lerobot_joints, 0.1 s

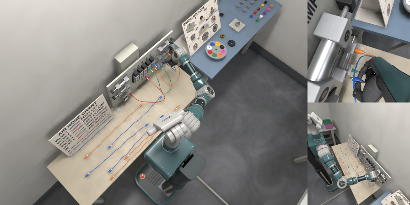R joints 12 57 6 74 59 -79 90, 517 -533 182, 43 58 -69, -2 -76 -65, 1, tips 17 34 107, 18 56 108, 7 45 63, -10 43 56, -22 42 51. Torso joints 783. Base. Camera -30 269 1702, 23 -31 -92, -73 -68 4
{"j1.pos": 12.4, "j2.pos": 57.1, "j3.pos": 5.9, "j4.pos": 74.4, "j5.pos": 58.8, "j6.pos": -79.4, "j7.pos": 90.4, "grip.pos": 1, "thumb_x.pos": 17.4, "thumb_y.pos": 34.2, "thumb_z.pos": 106.5, "index_x.pos": 18.5, "index_y.pos": 56.2, "index_z.pos": 108.4, "middle_x.pos": 6.8, "middle_y.pos": 44.8, "middle_z.pos": 62.5, "ring_x.pos": -10.3, "ring_y.pos": 43.2, "ring_z.pos": 55.8, "little_x.pos": -21.8, "little_y.pos": 41.7, "little_z.pos": 50.7, "t1.pos": 783.0, "forward.pos": 0.0, "left.pos": 0.0, "turn_left.pos": 0.0}

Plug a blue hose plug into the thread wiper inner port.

{"j1.pos": 12.4, "j2.pos": 57.1, "j3.pos": 5.9, "j4.pos": 74.4, "j5.pos": 58.8, "j6.pos": -79.4, "j7.pos": 90.4, "grip.pos": 0, "thumb_x.pos": 18.5, "thumb_y.pos": 41.7, "thumb_z.pos": 103.1, "index_x.pos": 20.5, "index_y.pos": 49.3, "index_z.pos": 104.9, "middle_x.pos": 6.8, "middle_y.pos": 44.8, "middle_z.pos": 62.9, "ring_x.pos": -10.6, "ring_y.pos": 43.1, "ring_z.pos": 55.6, "little_x.pos": -21.4, "little_y.pos": 41.7, "little_z.pos": 50.5, "t1.pos": 783.0, "forward.pos": 0.1, "left.pos": 0.0, "turn_left.pos": 0.0}
